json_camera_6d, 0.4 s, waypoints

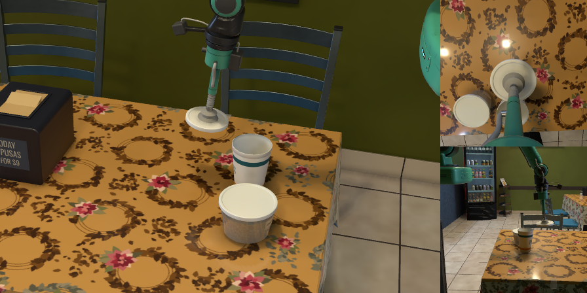R -26 -62 1563, -15 83 54, 20 -51 84, 0. Camera 949, 4 -84 -53
{"arm": {"position": [-0.026, -0.062, 1.563], "rotation": [-0.967, -0.239, 0.091, 0.204, -0.508, 0.837], "gripper": 0.000}}

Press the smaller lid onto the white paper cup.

{"arm": {"position": [0.037, -0.050, 1.544], "rotation": [-0.958, -0.278, 0.065, 0.204, -0.507, 0.838], "gripper": 0.000}}
